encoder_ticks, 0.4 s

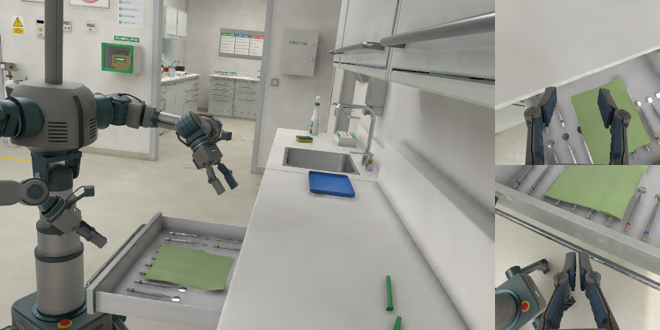R joints 58 69 -81 139 -138 40 28, 389 -129 77, 44 58 -69, 80 -60 0, 4. L joints 83 38 -72 109 -136 87 67, 612 141 227, 69 1 -72, 2 -100 1, 56. Torso joints 310. Base. Camera 1228 -785 609, -49 83 -27, 84 53 9
2709,2829,1126,3629,482,2504,2365,4,2989,2476,1231,3291,499,3032,2814,56,310,0,0,2048

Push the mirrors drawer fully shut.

2647,2811,1102,3564,441,2418,2314,0,2959,2625,1260,3408,527,2955,2742,60,310,0,0,2048
